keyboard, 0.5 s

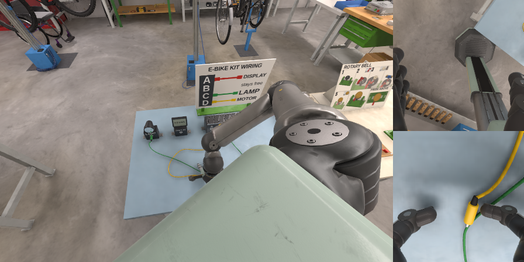R 63 755 233, 0 100 0, -29 0 96, 51, tips 0 -35 131, 23 101 131, 0 33 133, -23 102 129. L -400 245 28, 0 100 0, 78 0 62, 126, tips 0 76 145, 23 -74 147, 0 -74 147, -23 -74 147. Base. Head -38 54. Camera 762, 0 81 59, 100 0 0

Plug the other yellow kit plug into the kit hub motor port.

R> d1 w1 x10 thumb 0 5 -2 middle 0 -4 -2
